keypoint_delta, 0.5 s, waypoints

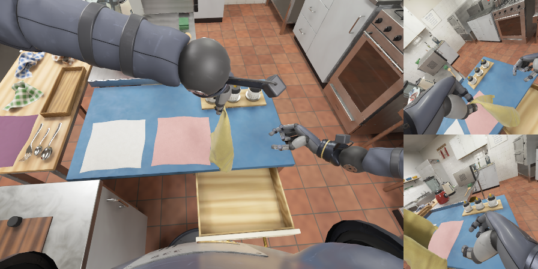R 248 564 331, -87 50 3, 4 0 100, 21, tips 15 22 124, 15 72 125, 6 44 74, -10 40 66, -22 40 59. L 45 368 311, 0 100 -1, -26 0 -96, 0, tips 15 -39 125, 17 -52 126, 6 -45 63, -10 -43 56, -22 -41 51. Base. Head -5 58. Camera 1610, 0 85 53, 100 0 0

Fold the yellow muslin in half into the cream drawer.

R444476538505499478496500469t500500500i500499501m500500501r500500500l501499500 L500500500499500496501500505t501488496i502511496m500500500r500500500l500500500 B500500500
